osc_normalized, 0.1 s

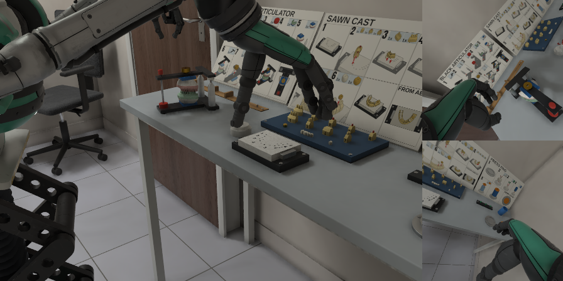R 496 -385 227, 1 0 -100, 100 0 1, 96, tips 15 -12 123, 21 106 124, 4 106 125, -13 107 122, -28 104 102. L 477 456 216, 0 -1 -100, -100 9 0, 26, tips 15 -26 125, 24 -68 125, 6 -67 125, -10 -40 66, -22 -39 60. Base. Camera 276 -902 428, 21 89 -39, 97 -25 -5

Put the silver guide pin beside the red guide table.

done
